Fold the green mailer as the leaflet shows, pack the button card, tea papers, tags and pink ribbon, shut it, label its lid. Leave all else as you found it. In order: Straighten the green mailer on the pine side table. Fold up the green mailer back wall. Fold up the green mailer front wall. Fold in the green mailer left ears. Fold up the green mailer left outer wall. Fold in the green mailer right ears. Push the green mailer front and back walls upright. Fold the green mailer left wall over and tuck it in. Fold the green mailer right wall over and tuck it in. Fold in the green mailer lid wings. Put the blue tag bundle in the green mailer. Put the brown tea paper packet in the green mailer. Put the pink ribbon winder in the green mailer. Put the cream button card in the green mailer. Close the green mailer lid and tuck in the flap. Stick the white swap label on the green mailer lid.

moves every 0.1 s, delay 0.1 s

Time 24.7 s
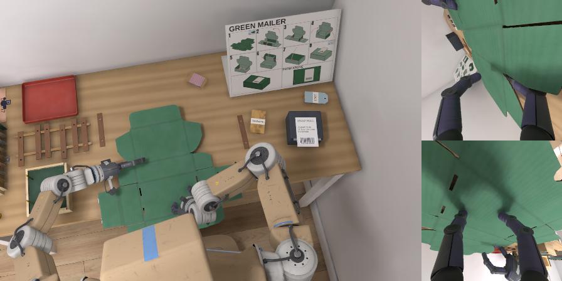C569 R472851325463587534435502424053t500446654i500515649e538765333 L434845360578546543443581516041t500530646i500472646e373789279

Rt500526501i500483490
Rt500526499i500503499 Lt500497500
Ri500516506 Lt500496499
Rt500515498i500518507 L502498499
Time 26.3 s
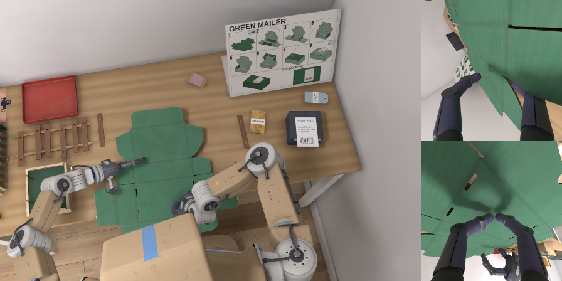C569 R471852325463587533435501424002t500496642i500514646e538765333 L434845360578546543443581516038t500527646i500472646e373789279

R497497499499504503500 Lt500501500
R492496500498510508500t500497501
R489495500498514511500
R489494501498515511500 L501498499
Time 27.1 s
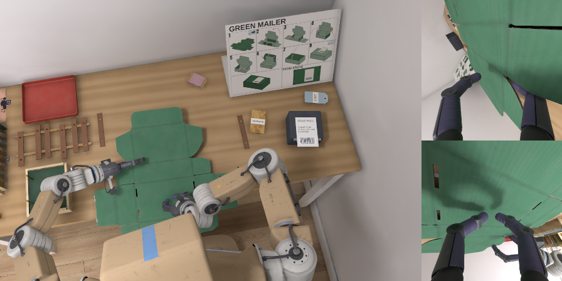C569 R464849326455580541417481447012t500485646i500514646e540771331 L434845360578546543443581516040t500528646i500472646e373789279

R491495500498515511500
R491496499498514511500
R491496499498514512500
R491496499498514512500
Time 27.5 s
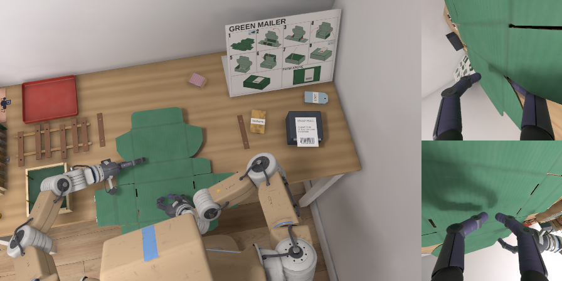C569 R460848327453574548412466466012t500485646i500514646e540775329 L434845360578546543443581516040t500528646i500472646e373789279

R492498499498514511500
R492501498498514511500
R493506498498511509500
R495511499499507506500
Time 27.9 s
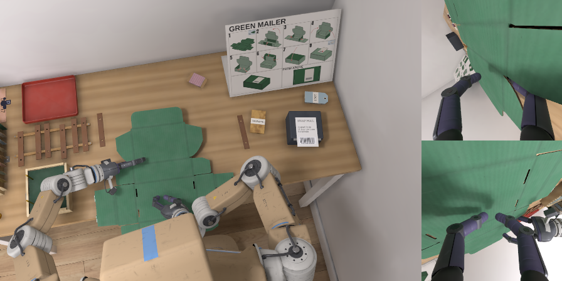C569 R456848327452568555414452485012t500485646i500514646e535777327 L434845360578546543443581516040t500528646i500472646e373789279

R498514499
R500513499
R501510499t500495502 L501497496504505502500
Rt500488505 L500496492507511504500
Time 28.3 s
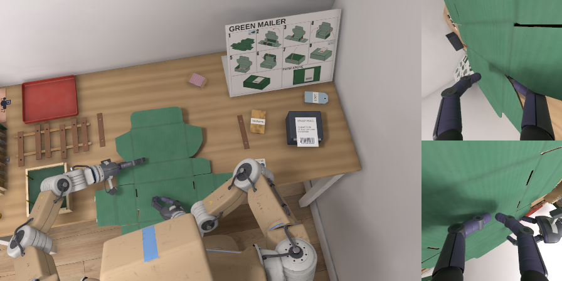C569 R455853327452566558415449489005t500492642i500514646e530777325 L434845360578546543443581517041t500530646i500472646e373789279

Rt500482507 L500496489509515505500
Rt500479507 L500495487510516505500
R500504498t500476507 L500493486511515506500t500497499
Rt500474507 L500492486512514506500
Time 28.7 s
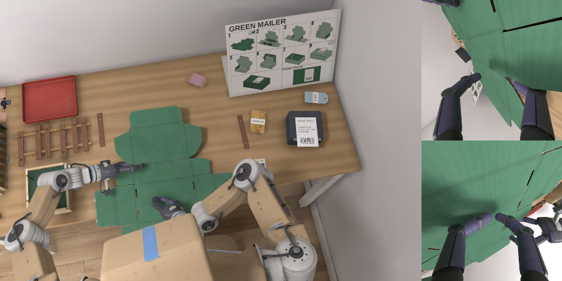C569 R455853327452566557415448489006t500492642i500514646e530777325 L434844356582546534444574537042t500531646i500472646e372785283

Rt500474507 L501490483512514506500t500496499
Rt500474507 L502487481512513506500
L503486478511513506500t500495499
Rt500475507 L504488475510512506500
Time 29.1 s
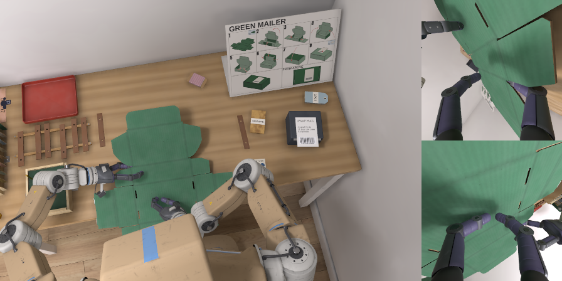C569 R455852326452566557415448489007t500491642i500514646e530777325 L434840349584548525448559562042t500531646i500472646e368781282

Rt500476507 L505491473509510505500t500494499
Rt500477508 L506495471507508504500
Rt500479508 L505499472505502502500t500494499
Rt500480508 L507503473502495500500t500493499
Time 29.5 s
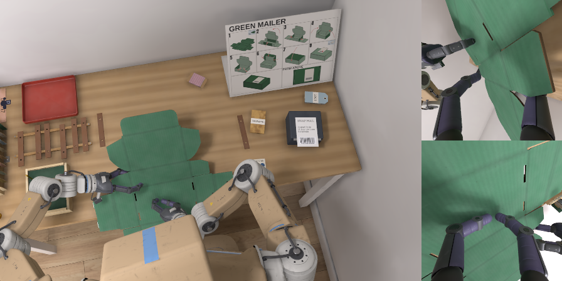C569 R455852325452567556415448489005t500492639i500514646e530777325 L435837339584551520454547575042t500531646i500472646e361780276

Rt500481508 L509508472499489498500
Rt500483508 L510512472497486496500t500492500
Rt500484508 L509513477497488496500
Rt500485508 L507511483497491497500
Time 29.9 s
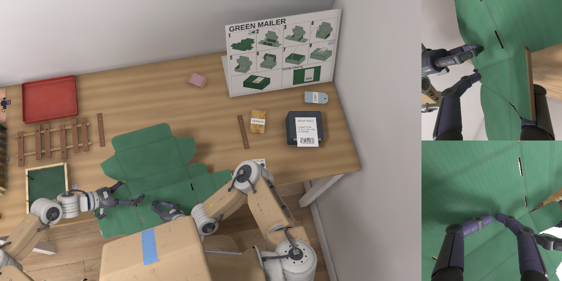C569 R455853323451567556415448489004t500494638i500514646e530778325 L436839330581550530446547569041t500529646i500472646e357784263

Rt500486508 L505508488498495498500t500492499
Lt500491498
Rt500487508i500501501 L504502494498499499500
L504502495498499499500t500490498
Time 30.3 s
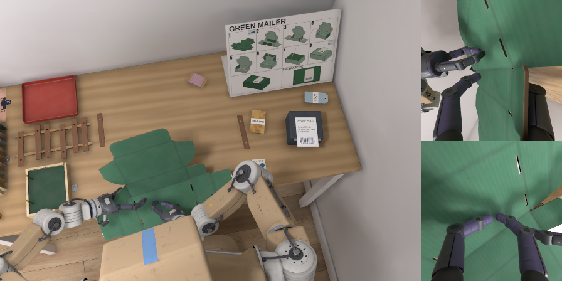C569 R455853323451567556415448488004t500495638i500515646e530777325 L437842327580548536442549565042t500530647i500472646e356786257

Ri500500502 L503501496t500494498i500496500
R499503512 L501492506t500502499i500490501
L496481521t500503499
L485480534t500502499i500493500
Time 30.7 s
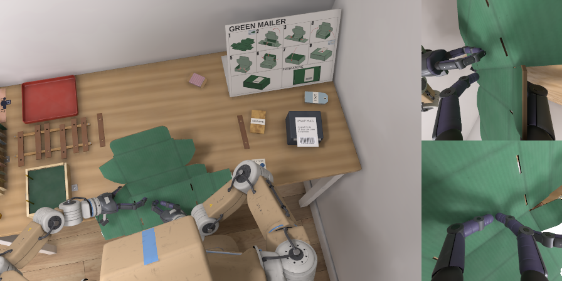C569 R455853323451567556415448488003t500495639i500514647e530777325 L437842328580548535442550564047t500533646i500469646e356786258

L475489537t500501499
Rt500488508i500501499 L464492526
R500503505t500485508 L457488510t500500499
Rt500482509i500500499 L457488494504502504500
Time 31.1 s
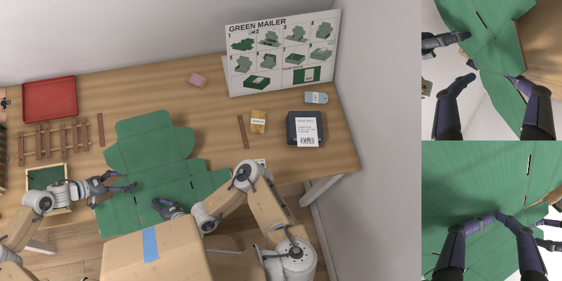C569 R455853326452567556415448489002t500496639i500515647e530777325 L426836342581548535442551563059t500538646i500462647e357782266

Rt500478509 L468493486507504507500t500499500
Rt500476507 L484498489505504506500t500500501
Rt500475506 Lt500501501
hold
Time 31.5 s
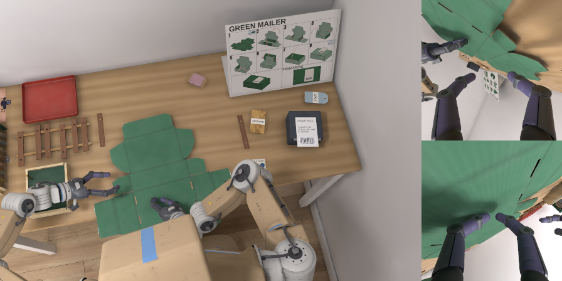C569 R454853326452566557415448489010t500489643i500515647e530777325 L414834338579551535442543569059t500538646i500462646e351776262

Lt500501500
R501499499500500500500t500478506
Rt500480506
R503501500t500483506
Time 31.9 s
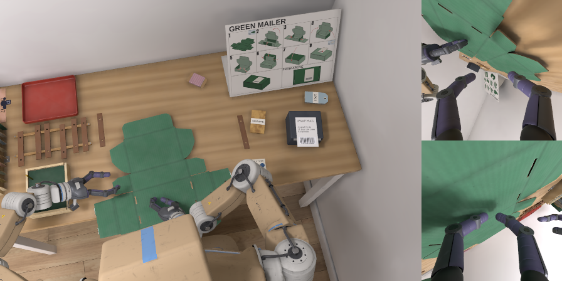C569 R453852326451566557416448489013t500485644i500515647e530777325 L414834338579551535442543569060t500538646i500462646e351776262

Rt500487505 L501498499
Rt500490505
R503502501t500491504 L501499498501501501500
R503500503498499498500t500492503 L498502494505503504500
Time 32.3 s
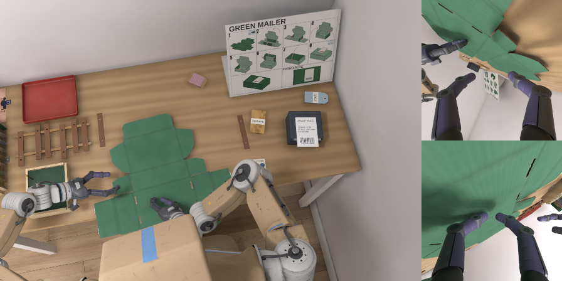C569 R454852326451566557416447489013t500486646i500515647e530777325 L414834338579551535442543569060t500539646i500462646e351776262

R503497506497497496500t500493502 L494505490508505508500
R504495507496497496500t500493501 L493506487510506510500
R503493505495496496500t500496499 L493506486511507511500
R502494505492495496500t500500498 L494507482514509514500
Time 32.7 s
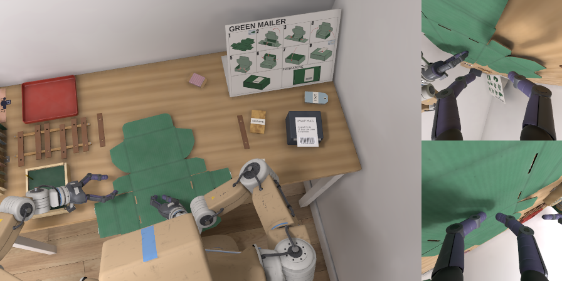C569 R454851328452570553414450489017t500482648i500515647e535779325 L412836335576554535443531576060t500539646i500462646e349774260

R501495506489493496500t500504498 L494507480517511517500
R502497507487493495500t500504500 L496505480518512518500
R502498506486493495500 L497504480518513518500
R501499506486493495500 L498501481519513518500
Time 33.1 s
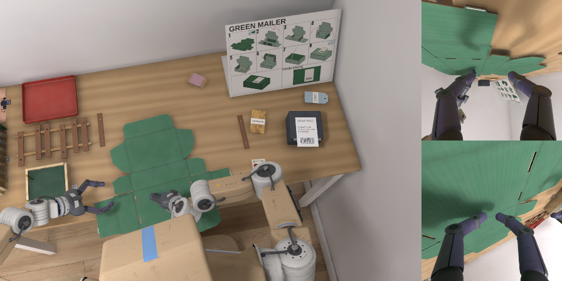C569 R454850330453579538412454488015t500483646i500515647e542782324 L409839328569562538452501588060t500539646i500462646e345771253

R500499506487493495500t500501500 L500499479518513518500
R500501505487493495500 L503499474518513518500
R501505504488493496500 L506500468518512517500
R501508503492495498500 L509506460515510514500
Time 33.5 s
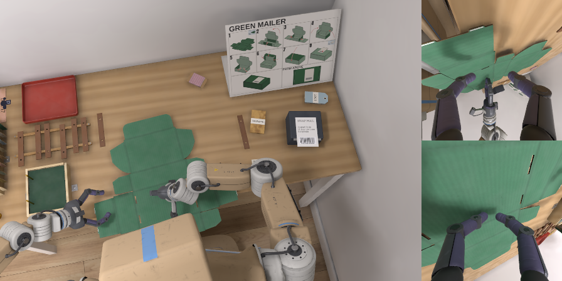C569 R454851332456589515410458488014t500485646i500515647e540779326 L408840318559568544476463590060t500539646i500462646e342766246

R501509501 L512512454510507510500
R501507499t500498501 L512517453505503505500
Rt500493503 L510518456
Rt500488505 L506512472
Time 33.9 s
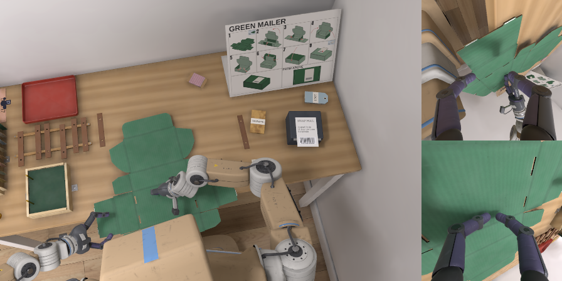C569 R455853333457590509410458487008t500490644i500515647e539779326 L412846300554569548488450586060t500539646i500462646e341764236

Rt500483506
Rt500480506
Rt500478506 L501499500
R503503498t500477506 L502499500
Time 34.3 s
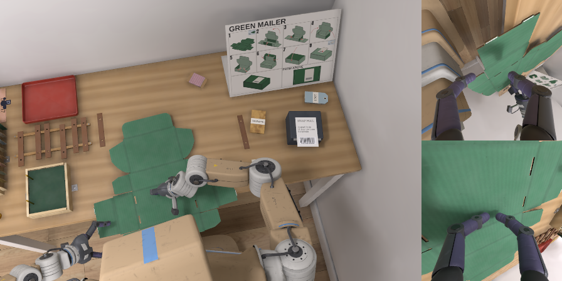C569 R454852333457590509410458487011t500488645i500515647e539779326 L413848295554569548488450586060t500539646i500462646e341764233

R513493496500500500500t500477506 L505502502500499500500
R527483492499499500500t500478505 L510505505500498500500
R540485489498498501500t500485503 L513506506500497500500
R547492486498498502500t500506498 L512505506500496500500
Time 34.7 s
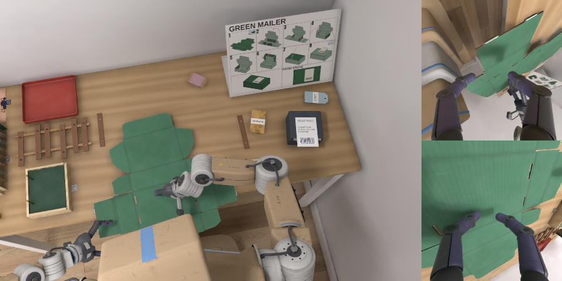C569 R459849331457590508410458487028t500470650i500515647e544778328 L414850296554569549487450585060t500539646i500462646e342767234

R550497485497498502500t500516497e552498496 L507503503
R551497484497497502500t500515497e554495493
R551498485497497502500t500510498
R552499485497497502500
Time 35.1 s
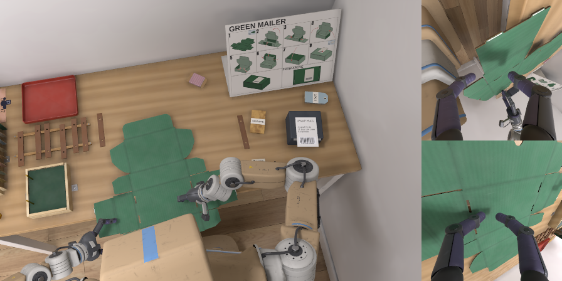C569 R481847324454589503412455485017t500481647i500515647e565777326 L417852298552569550484450585060t500539646i500462646e344770234

R550498486497497502500t500502499
R550499485497497502500
R545503487497498502500
R539509489498498501500
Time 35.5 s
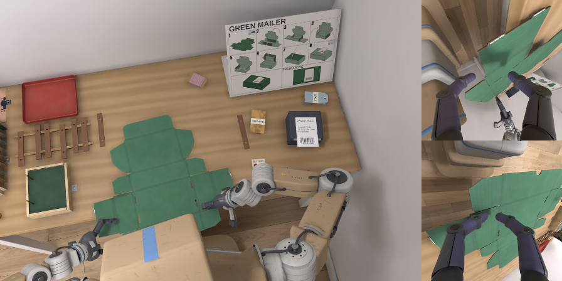C569 R499847319451587499414452484014t500485646i500515647e587774317 L417851298552569551484450585060t500539646i500462646e344770234

R523517494
R507520498499499500500
R500514500
hold
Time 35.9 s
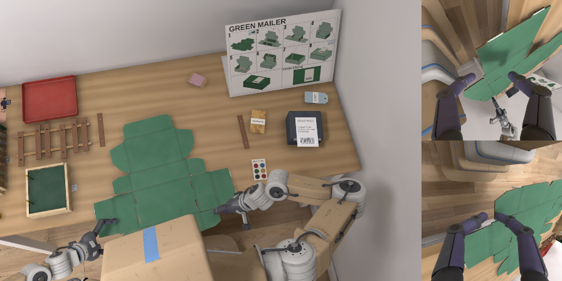C569 R509854316451587495415451483014t500485646i500515647e595774310 L417851298552569551484450585060t500539646i500462646e344770234

R500500499
hold
hold
hold
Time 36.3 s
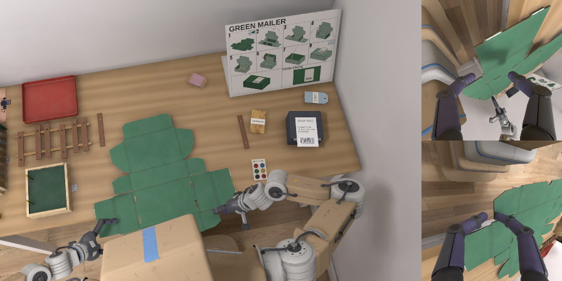C569 R509854316451587496415451483014t500485646i500515647e595774310 L417851298552569551484450585060t500539646i500462646e344770234

L500499500
R500499500
L500499500
hold
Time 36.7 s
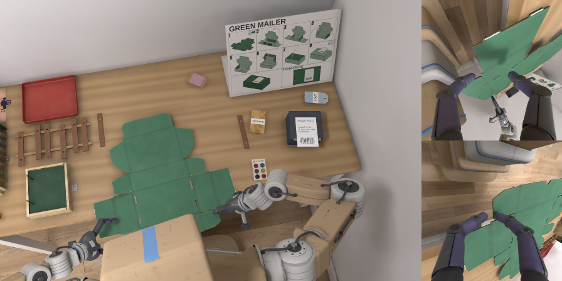C569 R509854316451587496415451483014t500485646i500515647e594774310 L417851298552569551484450585060t500539646i500462646e344770235

hold
R501499499
hold
R500499500 L501499500
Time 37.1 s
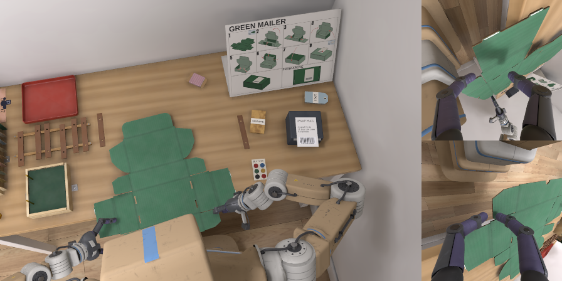C569 R509854316451587496415451483014t500485646i500515647e594774310 L417852298552569551484450585060t500539646i500462646e344770235

R497499505 L503499506
R495498510 L505499513
R499499511 L505499517
R504499509 L505499518
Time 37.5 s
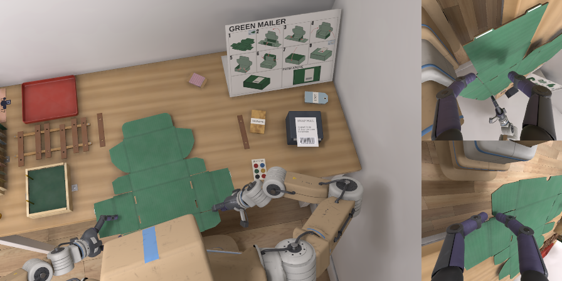C569 R508854318451587495415451483014t500485646i500515647e593774311 L418852301552569551484450585060t500539646i500462646e345772236

R508499507 L505499517
R508499506 L505498516
R508499506 L505499517
R507499505 L505499515i500501500
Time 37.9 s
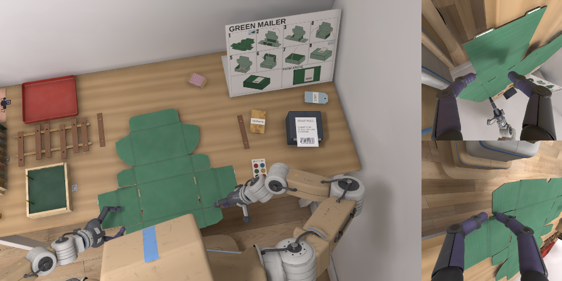C569 R510854322451587496415451483014t500485646i500515647e594773311 L420852309552569551484450585061t500539646i500461646e346775240

R505499503 L502499510
R502499501 L501498503
hold
hold
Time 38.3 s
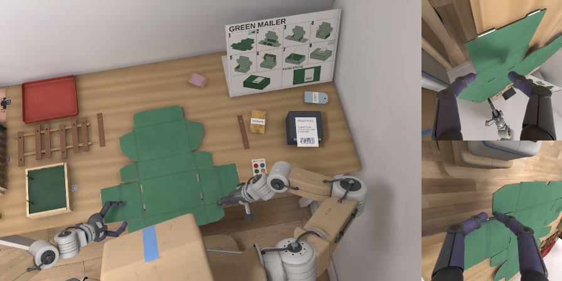C569 R512854324451587496415451483014t500485646i500515647e595772311 L421852313552569550484450585060t500539646i500462646e347777243

R500485492 L490485493t500494500i500506500
R496474486 L480471490t500497500i500504500
R482478483e493496510 L477468504t500490498i500515497
R467492483 L481477524499499499500t500495500i500505500
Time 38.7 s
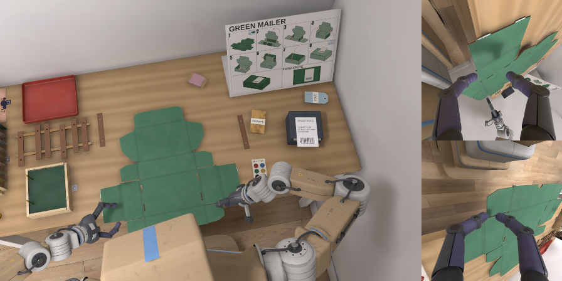C569 R511848321451587496415451483014t500485646i500515647e596771311 L416844311552569551484450585052t500535646i500466646e344771241

R457498484 L483489537494494494500t500496501i500504501
R455500484500499500500 L486499539488490489500t500497500i500505500
R456501484 L491504531484487485500t500488497i500518495e506507526
R459502484 L495504523483486483500t500499500i500499500
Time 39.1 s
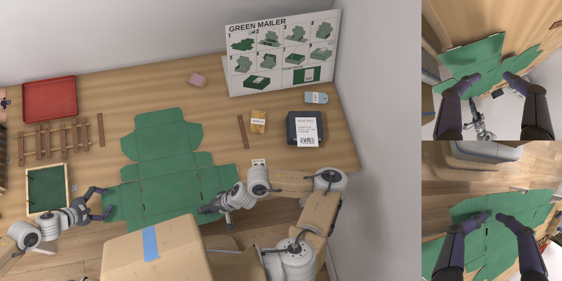C569 R493848314451587495415451483014t500485646i500515647e584776318 L410841325554569548471462588037t500528645i500475646e344770247

R470508487 L498504518482485482500
R484514492 L500503516481485482500
R495514497 L502501515482485483500
R500509499 L503499516482485483500
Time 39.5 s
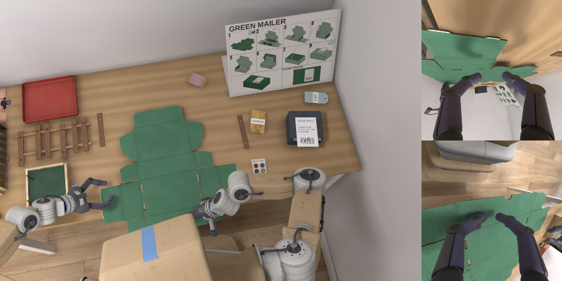C569 R482852310451587495415451483014t500485646i500515647e571782320 L409843333562566542447496585038t500528646i500473646e347773255

R502506499 L502499516482485482500
R501505499 L502497517482486482500
R501505499t500498501 L503496517482486482500
R501505499 L504495518482486483500
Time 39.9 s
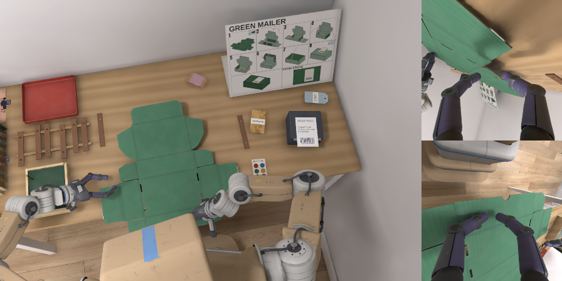C569 R482855310451587495415451483013t500486646i500515647e571784319 L410843339569561539435528571039t500528646i500472646e351776261

Rt500497501 L504494519482485483500
L504492520482485483500
R501499499t500497501 L503492521482486483500
L502495524482486483500
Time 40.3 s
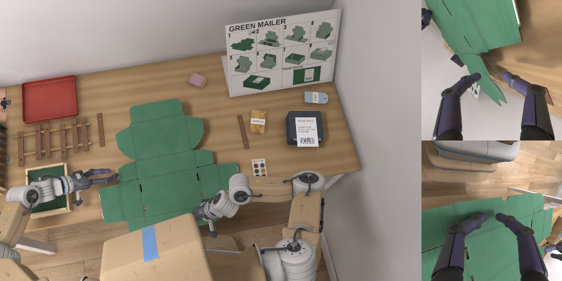C569 R482856310451587495415451483013t500485646i500515647e571785318 L411841347575554539434559546039t500528646i500472646e356779268

L503508524486489486500
Rt500499501 L506520523490492490500
Rt500499500 L514516517495495496500
L523505510
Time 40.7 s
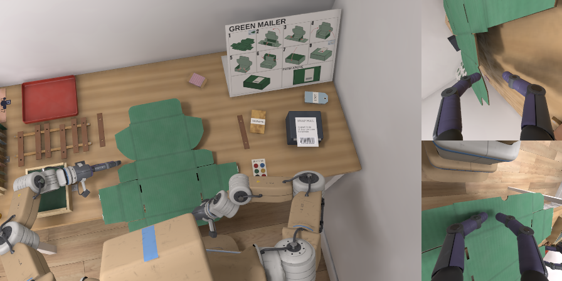C569 R482856310451587495415451483014t500484646i500515647e571785318 L413845358579546540444581519039t500528646i500472646e366781281

Rt500500499 L528500505
L530499504
L529498505
Rt500499501 L530498505
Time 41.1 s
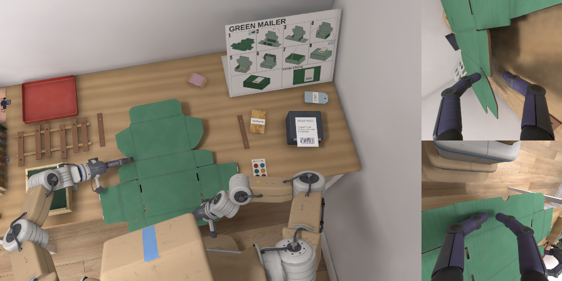C569 R482856310451587495415451483013t500485645i500515647e571785318 L423846361579546541443580518039t500528646i500472646e371784283

Rt500499502 L531498506
Rt500498503 L528498505
L518498503
Rt500498501
